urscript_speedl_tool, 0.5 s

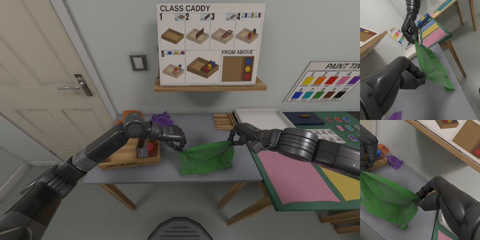R 216 431 315, -23 96 17, -24 -22 95, 0, tips 15 38 125, 24 49 125, 7 49 126, -10 43 56, -22 42 51. L -1 462 303, 25 97 5, -95 26 -19, 0, tips 15 -40 126, 24 -50 126, 7 -48 126, -10 -43 56, -22 -42 51. Base. Head 0 42. Camera 612, 0 70 72, 100 0 0

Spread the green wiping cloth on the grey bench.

speedl(in_tool([-0.033, 0.044, 0.075, -0.04, -0.07, -0.05]), a=5) # right
rq_move(255) # right
set_thumb([0.000, 0.000, 0.000]) # right
set_index([0.000, 0.000, 0.000]) # right
set_middle([0.000, 0.000, 0.000]) # right
set_ring([0.000, 0.000, 0.000]) # right
set_little([0.000, 0.000, 0.000]) # right
speedl(in_tool([-0.052, 0.004, 0.068, 0.00, -0.02, -0.05]), a=5) # left
rq_move(255) # left
set_thumb([0.000, 0.000, 0.000]) # left
set_index([0.000, 0.000, 0.000]) # left
set_middle([0.000, 0.000, 0.000]) # left
set_ring([0.000, 0.000, 0.000]) # left
set_little([0.000, 0.000, 0.000]) # left
set_base([0.000, 0.000, 0.000])
set_head([0.00, 0.00])
